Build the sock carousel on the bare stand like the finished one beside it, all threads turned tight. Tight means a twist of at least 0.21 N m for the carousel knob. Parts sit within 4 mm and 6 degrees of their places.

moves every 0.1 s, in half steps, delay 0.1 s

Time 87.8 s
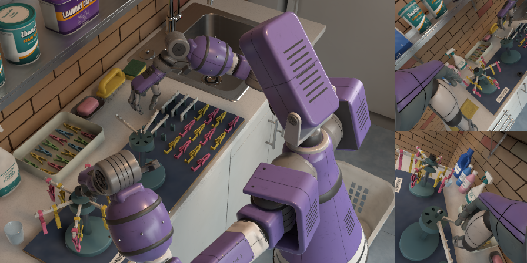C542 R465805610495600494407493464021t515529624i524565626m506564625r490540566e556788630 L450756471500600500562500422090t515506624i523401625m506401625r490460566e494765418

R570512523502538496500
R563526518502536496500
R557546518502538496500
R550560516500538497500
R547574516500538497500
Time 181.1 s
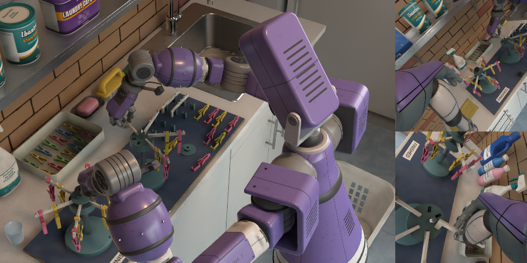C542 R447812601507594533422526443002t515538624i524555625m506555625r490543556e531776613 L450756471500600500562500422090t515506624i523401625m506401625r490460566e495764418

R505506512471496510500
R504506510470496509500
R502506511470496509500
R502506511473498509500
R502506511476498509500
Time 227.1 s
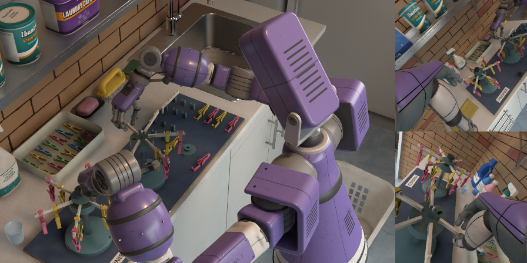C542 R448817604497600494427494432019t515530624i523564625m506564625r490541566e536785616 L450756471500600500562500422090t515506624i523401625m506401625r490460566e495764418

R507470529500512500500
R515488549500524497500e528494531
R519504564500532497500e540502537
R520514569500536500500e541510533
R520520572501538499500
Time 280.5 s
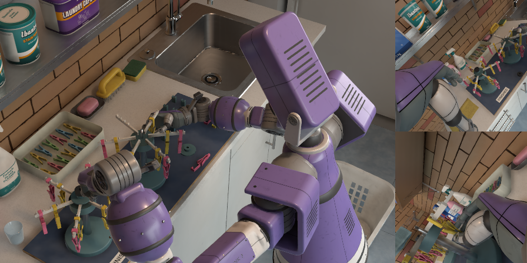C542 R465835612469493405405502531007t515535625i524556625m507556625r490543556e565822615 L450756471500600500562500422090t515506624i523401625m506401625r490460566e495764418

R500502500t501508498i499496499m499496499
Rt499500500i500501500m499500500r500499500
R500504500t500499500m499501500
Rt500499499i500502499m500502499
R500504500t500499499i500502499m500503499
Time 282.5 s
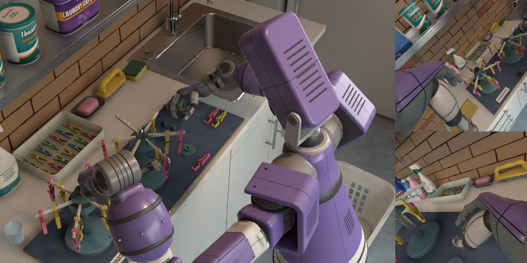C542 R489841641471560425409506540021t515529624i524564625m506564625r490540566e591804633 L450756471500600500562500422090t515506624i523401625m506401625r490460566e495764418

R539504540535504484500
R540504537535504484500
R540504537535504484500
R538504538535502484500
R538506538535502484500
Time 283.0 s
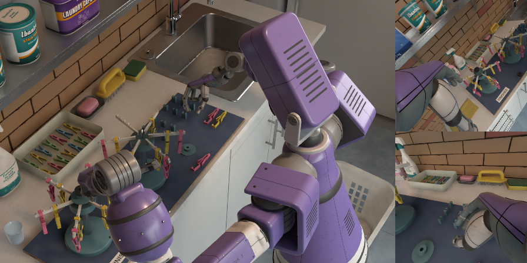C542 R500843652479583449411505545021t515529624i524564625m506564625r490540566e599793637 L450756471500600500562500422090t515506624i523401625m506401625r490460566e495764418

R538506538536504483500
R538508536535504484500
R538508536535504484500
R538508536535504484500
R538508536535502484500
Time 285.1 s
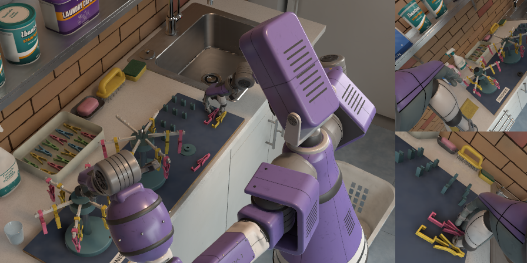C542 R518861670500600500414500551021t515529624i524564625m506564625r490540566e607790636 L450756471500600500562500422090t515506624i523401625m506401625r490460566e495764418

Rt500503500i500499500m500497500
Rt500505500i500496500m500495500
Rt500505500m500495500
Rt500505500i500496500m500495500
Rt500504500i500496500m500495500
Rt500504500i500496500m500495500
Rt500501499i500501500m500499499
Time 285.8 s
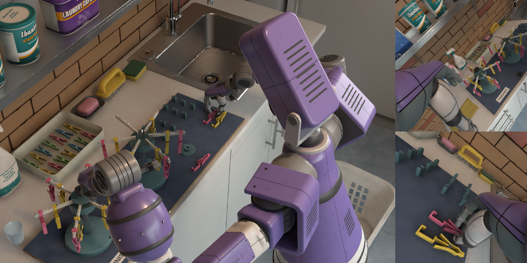C542 R518861670500600500414500551010t515534625i524559625m506558626r490540566e607790636 L450756471500600500562500422090t515506624i523401625m506401625r490460566e495764418

Rt501507497i499499499m500497498
Rt501513495i499496498m499495497r500500497
Rt501515495i499494498m499493497
R500498500i499493498r500500497
R500484500t501513496r500500497
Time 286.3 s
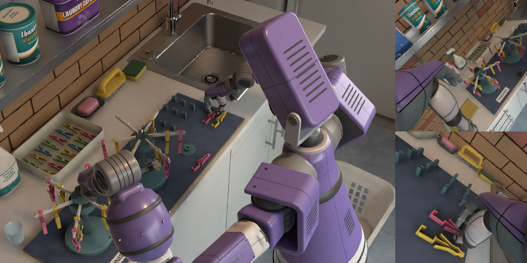C542 R518861670500600500414500551007t515536624i524559625m506558625r490540563e607790636 L450756471500600500562500422090t515506624i523401625m506401625r490460566e495764418

R500470500
R500458500i499494498r500500497
R500454500
R500462500r500501497
R500474500
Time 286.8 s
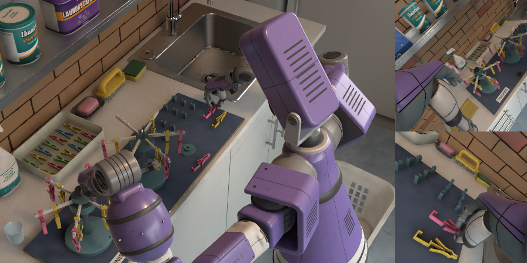C542 R518852670500600500414500551007t515536624i524559625m506557625r490540559e609786637 L450756471500600500562500422090t515506624i523401625m506401625r490460566e495764418

R501486501
Rr500501498
hold
hold
R488498487487500507500r500501499
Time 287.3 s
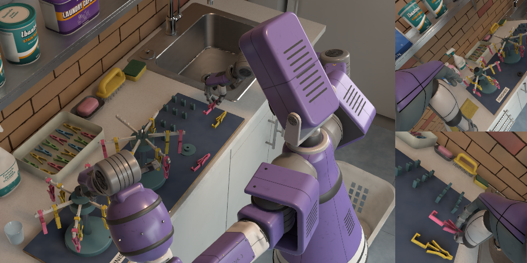C542 R518850671500600500414500551007t515536624i524559625m506557625r490542556e609786637 L450756471500600500562500422090t515506624i523401625m506401625r490460566e495764418

R478492474474498513500
R474488469468496516500
R472488469467496517500
R470490468467496517500e487508501
R470490465467496517500e487508501
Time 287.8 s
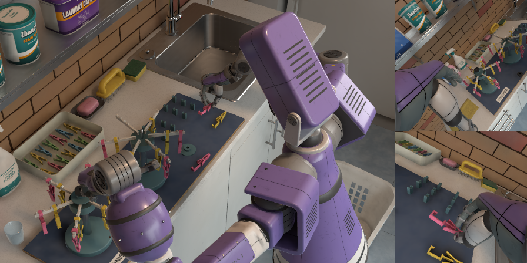C542 R511848663488597477413501549007t515536624i524559625m506557625r490543555e607787637 L450756471500600500562500422090t515506624i523401625m506401625r490460566e495764418

R470488468465496518500
R470488468465498518500
R472490466467498517500
R472492466467496517500t500512496
R470492465465496518500
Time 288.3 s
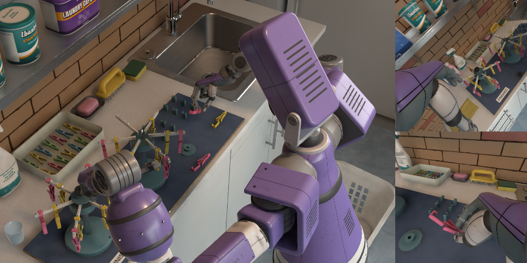C542 R503844653475582449411502546007t515536624i524559625m506557625r490543555e603793637 L450756471500600500562500422090t515506624i523401625m506401625r490460566e495764418

R470492465465496518500
R469490466468496519500
R467492465465496518500
R470492465465496518500
R469494463465496518500
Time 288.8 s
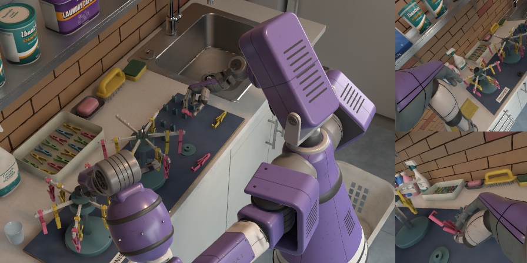C542 R495841643466557426409500542007t515536624i524559625m506557625r490543555e596803633 L450756471500600500562500422090t515506624i523401625m506401625r490460566e495764418

R469492463467498517500
R469494463467498517500
R470492465467496517500
R468494462467496517500
R466494460467496517500
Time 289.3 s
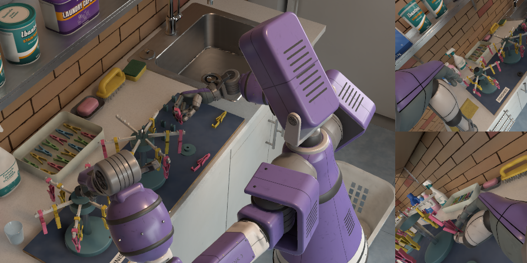C542 R487838633462527412408498539007t515536624i524559625m506557625r490543555e588813627 L450756471500600500562500422090t515506624i523401625m506401625r490460566e495764418

R466494460465496518500e455546460
R463492460468496516500e451546456
R459494459473498514500e452536460
R460492466484498509500
R468494475
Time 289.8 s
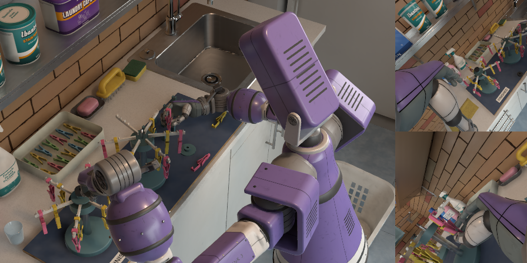C542 R477835622463496407407495537007t515536624i524559625m506557625r490543555e576822618 L450756471500600500562500422090t515506624i523401625m506401625r490460566e495764418

R482496487
hold
hold
hold
R490500504499502499500
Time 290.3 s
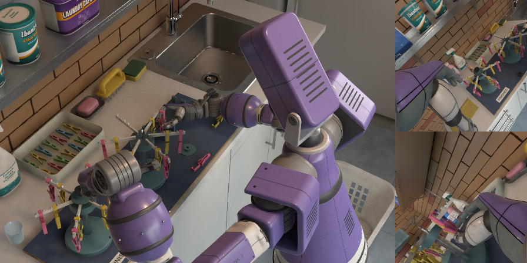C542 R474834620463496407407495537007t515536624i524559625m506557625r490543555e574822618 L450756471500600500562500422090t515506624i523401625m506401625r490460566e495764418

R481500506497502500500
R477500508
R479502506
R486506505
R493514501
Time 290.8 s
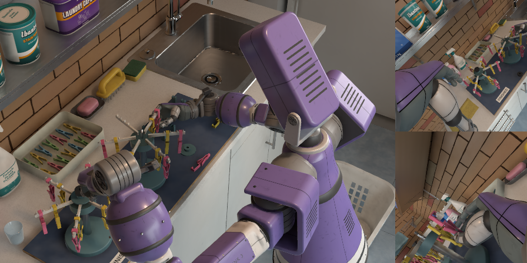C542 R469834622463494407407495538007t515536624i524559625m506557625r490543555e568821617 L450756471500600500562500422090t515506624i523401625m506401625r490460566e495764418

hold
hold
hold
R501502501t500506498i499497499m500496498
R501504501t499500500i500499500m500499500
R500504500t500499500i500501500m500501500
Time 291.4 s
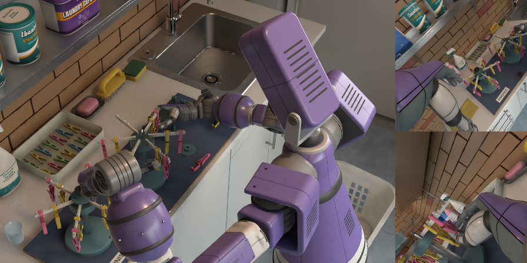C542 R469836622463495407408496538008t515536624i523559625m506557625r490543555e567821616 L450756471500600500562500422090t515506624i523401625m506401625r490460566e495764418

Rt500499500i500502500m500502500
R500502500t500499500i500503500m500503500
R501502501t500498500i500503500m500503500
R508502517t500492500i500509500m500509500r500499504
R513498534501500501500t501486500i500514500m500514500r500499505
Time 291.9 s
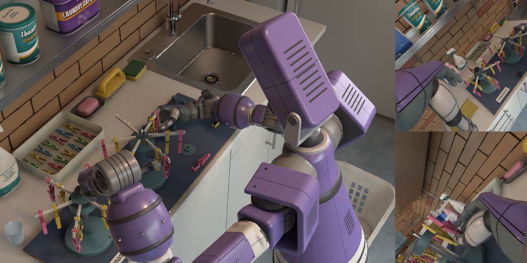C542 R469837622463494407407496538014t514533624i523562625m506561626r490543555e566821616 L450756471500600500562500422090t515506624i523401625m506401625r490460566e495764418

R515482540513494502500t501482500i500517500m500517500r500500507
R511464533522488504500t501481500i500518500m500518500r500499506
R507450529531486504500t500481500i500518500m500518500r500499505
R505448520532484503500t500481500i500518500m500518499
R504446516534484504500t500485500i500513500m500515500r500499502
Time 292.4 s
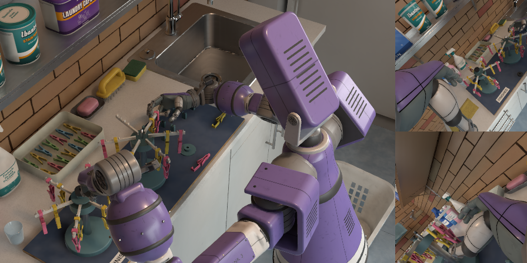C542 R472830631470509405405487529067t515507624i524589625m506588626r490541565e561810622 L450756471500600500562500422090t515506624i523401625m506401625r490460566e495764418

R504446516532484506500
R501448513532484506500m500504500
R500452508534484504500
R499458501534484504500
R497460494532484506500
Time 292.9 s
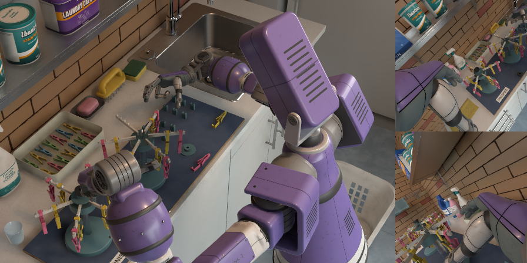C542 R473818634482537409403478510090t515494624i524599625m506599625r490540566e557799627 L450756471500600500562500422090t515506624i523401625m506401625r490460566e495764418

R495466486532484506500
R492472480534484504500
R490476474534484504500e498474510
R487478468534484504500e500478508
R486484461532484506500e500486506
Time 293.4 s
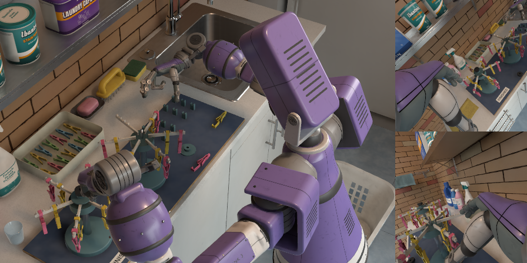C542 R472811630493562422404474488090t515494624i524599625m506600625r490540566e557792629 L450756471500600500562500422090t515506624i523401625m506401625r490460566e495764418

R485490454532484506500
R485494451532484506500
R482496448532484506500
R484496447532484506500
R482496445532484506500
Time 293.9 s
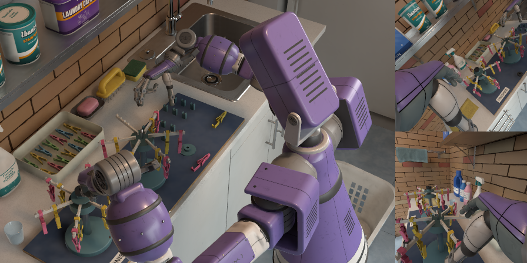C542 R468809618500582443409476466090t515494624i524599625m506600625r490540566e556790629 L450756471500600500562500422090t515506624i523401625m506401625r490460566e495764418

R482496445534484504500
R481498444534484504500
R482498445532484506500
R484498444532484506500
R484496444532484506500e476478492
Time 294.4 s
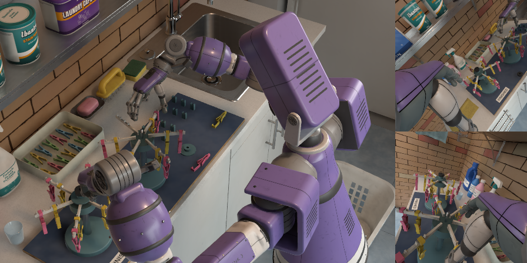C542 R464809605502596470416486447090t515494624i524599625m506600625r490540566e551788628 L450756471500600500562500422090t515506624i523401625m506401625r490460566e495764418

R484498444534484504500
R482504445532484506500
R485512451528486504500
R490522468518490502500
R498528489508496500500
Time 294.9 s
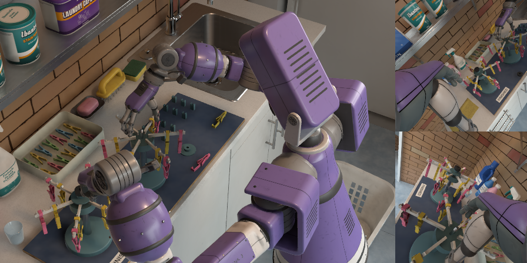C542 R459811592500600498425499434090t515494624i524599625m506600625r490540566e544784624 L450756471500600500562500422090t515506624i523401625m506401625r490460566e495764418

R500522497
hold
hold
hold
R500520500
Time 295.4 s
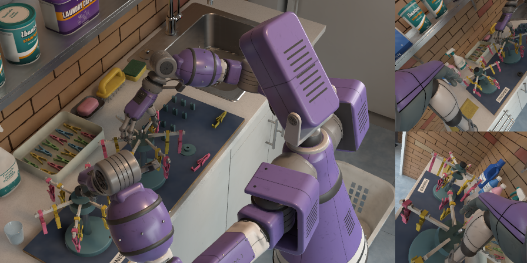C542 R459814592500600500425501434090t515494624i524599625m506600625r490540566e545785624 L450756471500600500562500422090t515506624i523401625m506401625r490460566e495764418

R500540500
R500548500
R499536501
R499520501
R500508500
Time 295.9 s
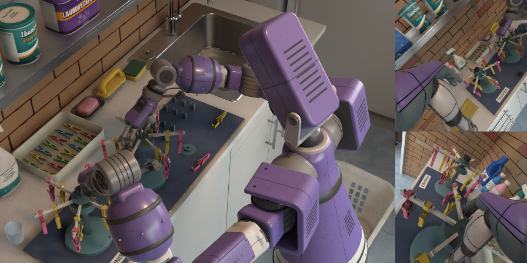C542 R459823592500600500425500434090t515494624i524599625m506600625r490540566e546790623 L450756471500600500562500422090t515506624i523401625m506401625r490460566e495764418

hold
hold
Rt500503500i500497500m500497500
Rt500505500i500495500m500495500
Rt500505500i500495500m500495500
Rt500504500i500495500m500495500
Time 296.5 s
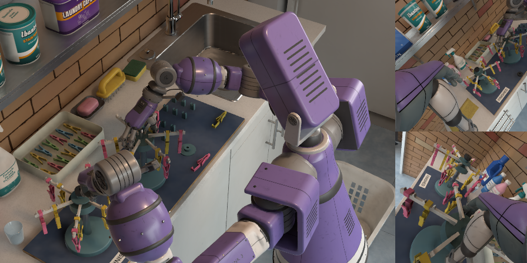C542 R459823592500600500425500434081t515499624i524594625m506595625r490540566e546790623 L450756471500600500562500422090t515506624i523401625m506401625r490460566e495764418

Rt500505500i500495500m500495500
Rt500505500i500495500m500495500
Rt500504500i500495500m500495500
Rt500504500i500495500m500495500
Rt500499500i500499500m500495500
Rt500508500i500496500
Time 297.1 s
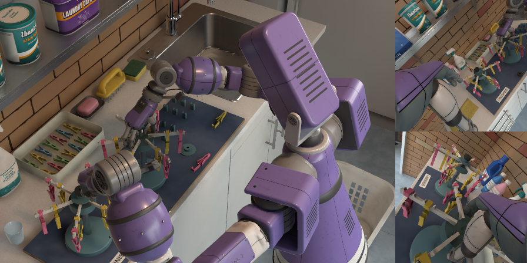C542 R459823592500600500425500434070t515503624i524588625m506588626r490540566e546790623 L450756471500600500562500422090t515506624i523401625m506401625r490460566e495764418

Rt501528498i499487500m500488498r500501498
Rt503545492i499478498m500480496r500500497
R500498500499502501500t503549489i498476498m500477495
R500492500499508501500t503549487i498474496m500476494r500500497
R500486500500516500500r500500497
R499484499500528500500m499475494
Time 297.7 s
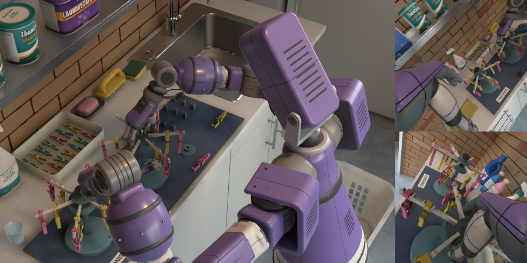C542 R459823592501600500423500436066t514507625i524587625m506587625r490540562e546790624 L450756471500600500562500422090t515506624i523401625m506401625r490460566e495764418

R499484499500534503500t506548487r500500497
R501486499500538503500
R501486499500538503500e509488510
R500486497499538501500t506549487r500501498
R499486499499540501500t504549487i498475497m500476494r500501498
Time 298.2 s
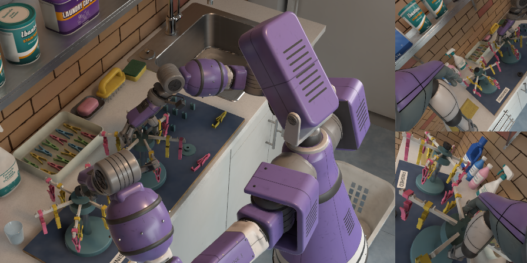C542 R459823592500600500406500466066t516506625i524586625m506587625r490541558e550789626 L450755471500600500562500422090t515506624i523401625m506401625r490460566e495764418

R501490499500540500500
R501490499500538500500r500501499
R501490499500538500500
R500490497500538500500
R502490496500536500500r500501499
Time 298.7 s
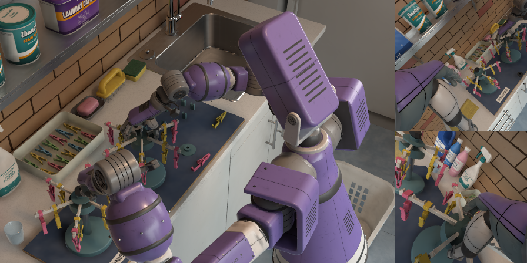C542 R459822592500600500400500498066t515506625i524587625m506587625r490542557e549790626 L450756471500600500562500422090t515506624i523401625m506401625r490460566e495764418

R501490499500538500500
R501490499501538501500
R501492499501536501500
R501498499500526500500
R501504499500514500500
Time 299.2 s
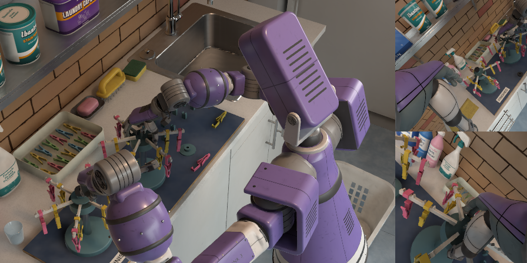C542 R459823592500600500405500532066t515506625i524587625m506587625r490543556e546791623 L450756471500600500562500422090t515506624i523401625m506401625r490460566e495764418

hold
hold
R503500497
R503500497500500500500
hold
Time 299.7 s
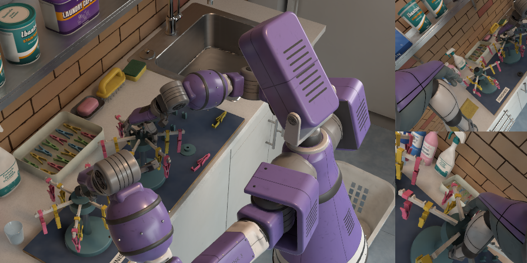C542 R459823592500600500406500534065t513507625i524587625m506587625r490543556e545791623 L450756471500600500562500422090t515506624i523401625m506401625r490460566e495764418

hold
Rt505542491i498478497m500479495
Rt502518499i499491500m500491499
Rt500499500i500501500m500500501
Rt500499500i500501500m500501500
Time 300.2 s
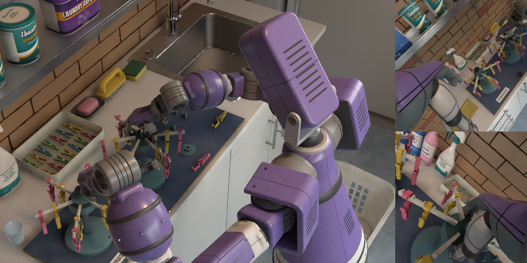C542 R459823592500600500406500534068t513506625i524588626m506589626r490543556e545791623 L450756471500600500562500422090t515506624i523401625m506401625r490460566e495764418

Rt500498500i500501500m500501500
Rt500498500i500502500m500501500
Rt500496499i500504500m500503499
Rt501491499i500510500m500510499r500498505
Rt501489500i499513500m500516499r500497506
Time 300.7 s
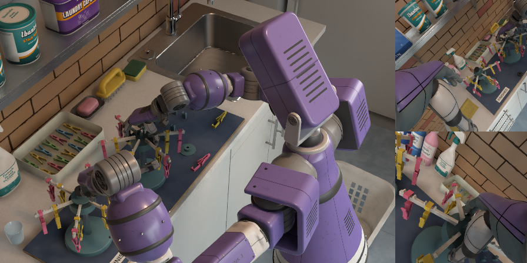C542 R459823591499600500406500534075t513502624i525592625m506592626r490543556e545791623 L450756471500600500562500422090t515506624i523401625m506401625r490460566e495764418

Rt502493500i499508500m500510500r500498508
Ri499501500m500502500r500499506
Rt501501500i500497500m500496500
Ri500497500m500495500
Rr500500501
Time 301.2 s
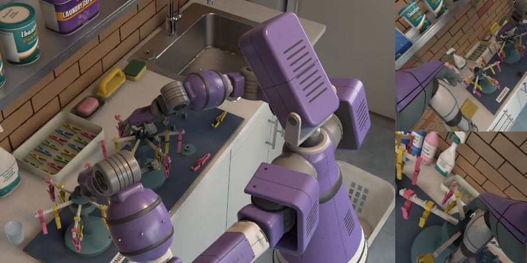C542 R459823591500600500406500534092t515493624i524600625m506601625r490540565e545791623 L450756471500600500562500422090t515506624i523401625m506401625r490460566e495764418

Rt500501500
R500498500
R500496500
R500478500
R500458500
R500450500e491468502
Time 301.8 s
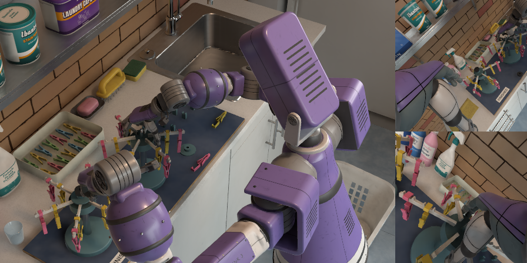C542 R459819591500600500406500534090t515495624i524599625m506599625r490540566e545789623 L450756471500600500562500422090t515506624i523401625m506401625r490460566e495764418

R500454500
R500470500
hold
R500498500
hold
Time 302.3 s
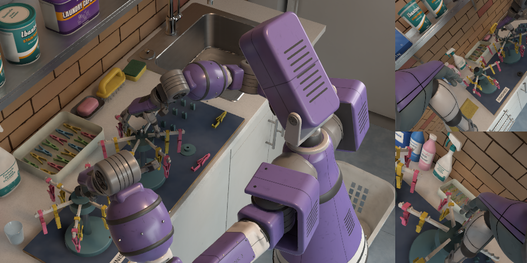C542 R459813591500600500406500534090t515495624i524599625m506599625r490540566e544785623 L450756471500600500562500422090t515506624i523401625m506401625r490460566e495764418

hold
hold
R516492520t500506500i500496500m500495500
R535482541500502500500t500511500i500490500m500490500
R555472563500506500500t500513500i500488500m500488500
R566470575t500513500i500489500m500488500
